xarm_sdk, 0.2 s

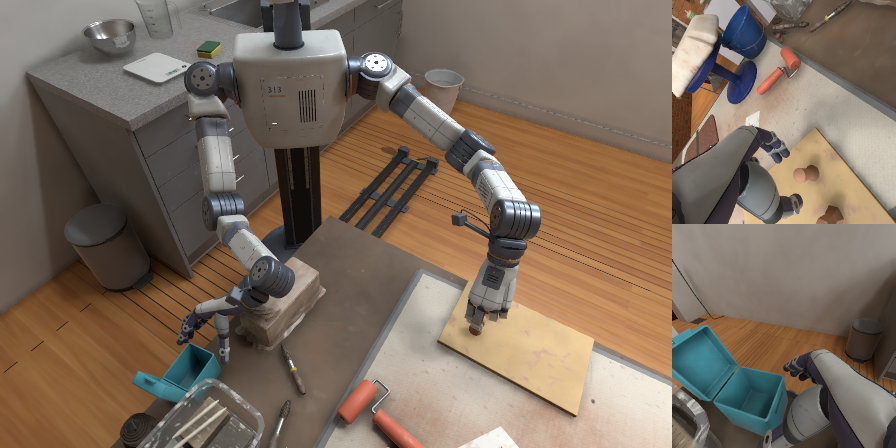R 679 -239 54, 58 -34 -74, -52 -86 -1, 95, tips 15 -8 124, 21 102 125, 4 101 125, -13 102 122, -28 100 105. L 689 362 108, -4 28 -96, -73 64 22, 50, tips 15 -15 124, 23 -79 125, 7 -79 125, -10 -41 65, -21 -39 59. Base. Camera 1102 -12 852, -68 9 -73, 13 99 0
right.set_servo_cartesian([679.4, -239.4, 53.7, -179.4, -42.0, -31.5])
right.set_gripper_position(841)
right.move_thumb(15.1, -8.4, 124.2)
right.move_index(20.6, 101.9, 125.4)
right.move_middle(4.3, 101.4, 125.4)
right.move_ring(-12.6, 101.9, 121.7)
right.move_little(-27.5, 100.2, 104.5)
left.set_servo_cartesian([689.5, 361.7, 107.8, 167.1, 10.3, -133.6])
left.set_gripper_position(440)
left.move_thumb(14.6, -14.6, 124.2)
left.move_index(23.3, -79.4, 125.0)
left.move_middle(6.5, -79.3, 125.3)
left.move_ring(-9.8, -40.7, 65.4)
left.move_little(-21.1, -39.5, 59.0)
base.move(0.0, 0.0, 0.0)

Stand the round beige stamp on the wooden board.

right.set_servo_cartesian([660.8, -227.5, 82.7, -179.4, -42.0, -30.0])
right.set_gripper_position(840)
right.move_thumb(15.2, -8.3, 124.3)
right.move_index(20.5, 101.8, 125.4)
right.move_middle(4.3, 101.6, 125.3)
right.move_ring(-12.5, 102.1, 121.6)
right.move_little(-27.7, 101.6, 104.2)
left.set_servo_cartesian([689.5, 361.7, 155.8, 167.0, 10.3, -133.7])
left.set_gripper_position(446)
left.move_thumb(14.7, -14.2, 124.2)
left.move_index(23.3, -79.7, 124.9)
left.move_middle(6.5, -79.5, 125.3)
left.move_ring(-9.8, -40.7, 65.7)
left.move_little(-20.8, -39.5, 59.1)
base.move(-0.1, 0.1, 0.0)
